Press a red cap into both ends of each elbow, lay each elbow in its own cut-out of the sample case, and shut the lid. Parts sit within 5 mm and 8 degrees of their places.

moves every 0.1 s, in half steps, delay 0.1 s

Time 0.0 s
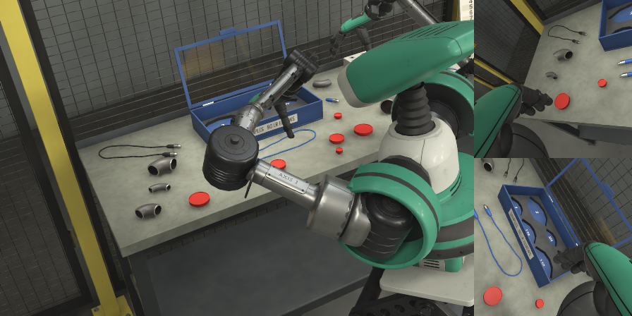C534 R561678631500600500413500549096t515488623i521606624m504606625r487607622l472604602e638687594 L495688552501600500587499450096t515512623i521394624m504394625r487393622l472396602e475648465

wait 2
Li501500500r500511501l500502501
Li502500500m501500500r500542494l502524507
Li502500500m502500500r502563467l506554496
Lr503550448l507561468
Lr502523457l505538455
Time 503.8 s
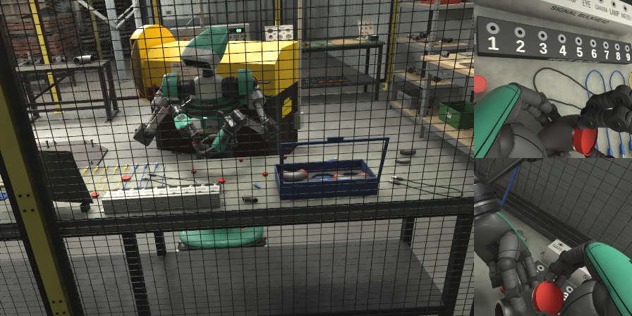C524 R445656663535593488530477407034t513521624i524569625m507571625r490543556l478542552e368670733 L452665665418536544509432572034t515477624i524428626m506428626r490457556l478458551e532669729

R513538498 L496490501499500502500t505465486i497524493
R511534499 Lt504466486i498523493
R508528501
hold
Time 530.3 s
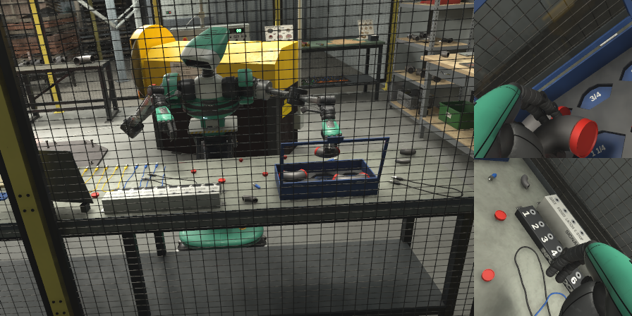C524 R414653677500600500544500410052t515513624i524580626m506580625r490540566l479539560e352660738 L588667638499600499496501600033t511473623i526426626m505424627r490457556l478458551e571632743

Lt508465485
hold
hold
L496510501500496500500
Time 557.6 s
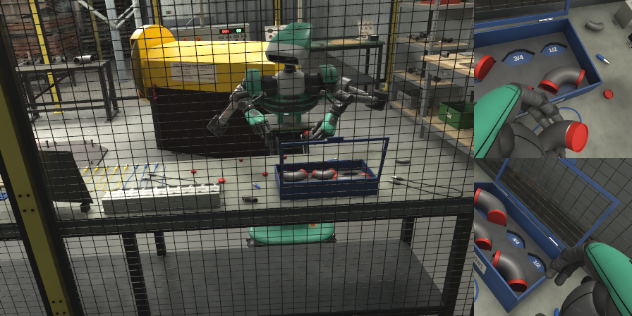C524 R520655656520598493544485411044t515517624i524576625m506576625r490540566l479539560e465664737 L579659668443571542513458590025t511470623i525432625m505429626r490457556l478458551e670636728

R394538478502490513500 L560480524465526465500
R392538477504488514500 L560480524464526467500
R392536475504488514500 L560482524464526467500t508465483
R394536476502488513500 L562484524464526467500
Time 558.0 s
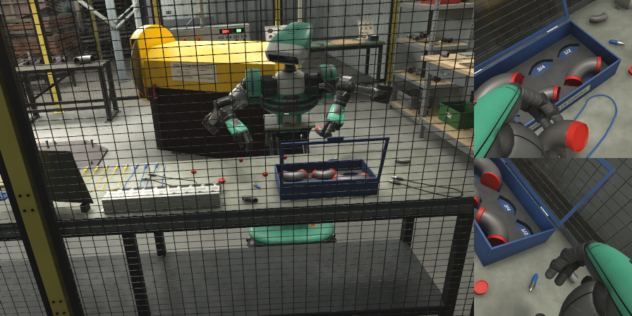C524 R497663651511599497553491415044t515517624i524576625m506576625r490540566l479539560e460660742 L593656672470591528523479595025t512470623i525432625m506429626r490457556l478458551e677631735

R398536477502490513500 L559484526464524467500
R411530482502492513500 L549484522469520473500
R435520485501492509500 L537488516479516481500
R463512492500496506500 L522494509489510488500
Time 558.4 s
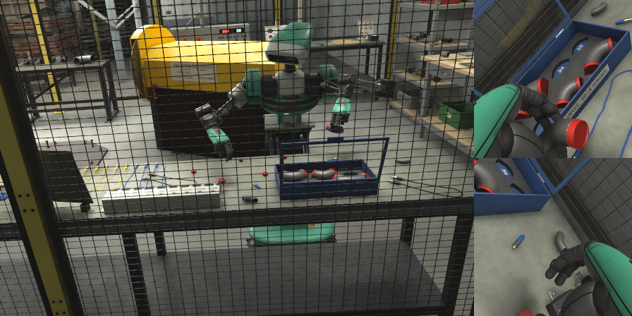C524 R473671647502600500560499420044t515517624i524576625m506576625r490540566l479539560e458656740 L608653677496600503538498593025t514470623i525431625m506429626r490457556l478458551e685628747

R484506497 L510498503496504494500
R496502499 L502498501
hold
hold
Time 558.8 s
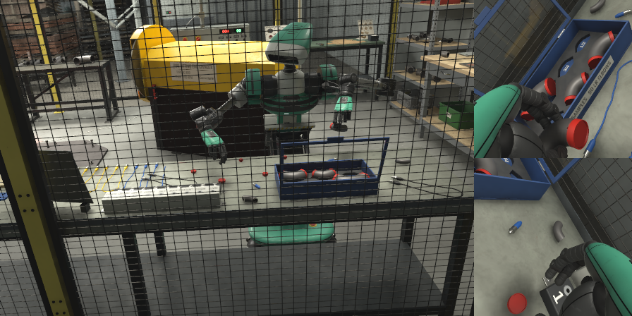C524 R470672646500600500561500421044t515517624i524576625m506576625r490540566l479539560e458655740 L610653677500600500541500591025t514470623i525431625m506429626r490457556l478458551e686628748

hold
R504514501
R505534504
R505556504
R505570504
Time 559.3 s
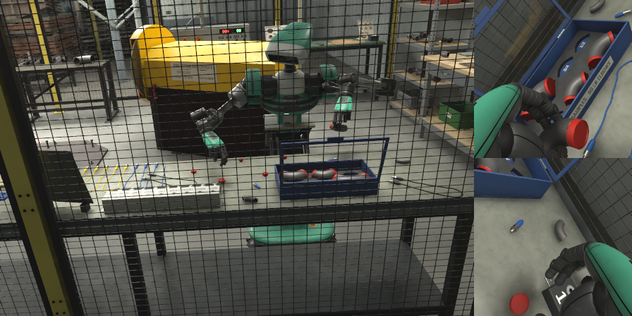C524 R470676646500600500561500421044t515517624i524576625m506576625r490540566l479539560e458657741 L610653677500600500541500591025t514470623i525431625m506429626r490457556l478458551e686628747

R505572504
R505564504
R502552501
R500542500
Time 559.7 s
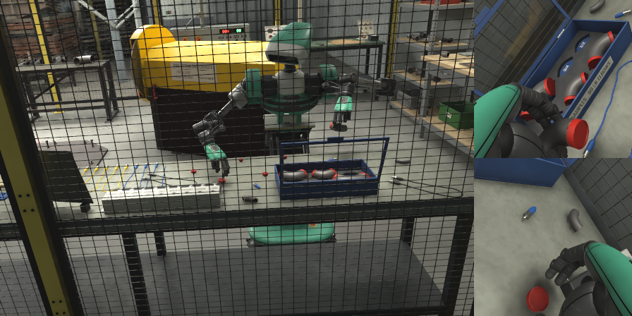C524 R471690646500600500561500421044t515517624i524576625m506576625r490540566l479539560e459662745 L610653677500600500541500591025t514470623i525431625m506429626r490457556l478458551e686628747

R499530502
R501520503
hold
R500502500
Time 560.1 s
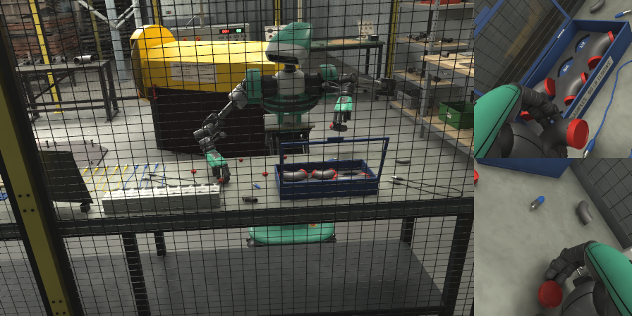C524 R472698646500600500561500421044t515517624i524576625m506576625r490540566l479539560e459664746 L610653677500600500541500591025t514470623i525431625m506429626r490457556l478458551e686628747

hold
hold
R501498498t499503500i500497500m500497500 L492500499498504493500t505465484i496519494
R499494497t499505500i500495500m500495500 L484500497494508485500
Rt500505500m500495500 L475500494491514476500
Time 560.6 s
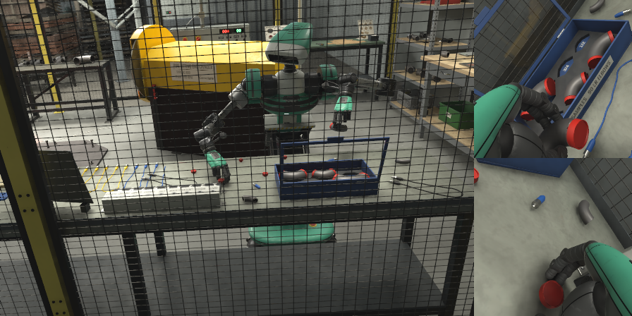C524 R472697646500600500561500421041t515519624i524574625m506574625r490540566l479539560e460664745 L609653677504600499542499591025t514470623i525431625m506429626r490457556l478458551e685628745

Rt500504500i500495500m500495500 L466500493489520469500
Rt500504500i500495500m500495500 L460502493489524463500e463488446
Rt500504500i500495500m500495500 L459504491487524462500
Rt500504500i500495500m500495500 L459504491487524462500
